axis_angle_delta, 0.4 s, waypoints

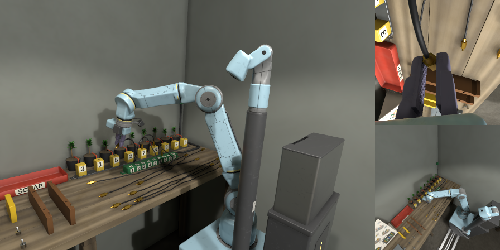R 507 271 196, 24 6 -97, -91 -33 -24, 13. Base. Camera -342 725 510, 68 -69 -23, -70 -71 5

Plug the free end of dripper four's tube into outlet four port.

position: 1.7 -10.4 0.1; rotation: -0.88 -0.42 0.22 23.3; gripper: 0.0
base: 0.0 0.0 0.0
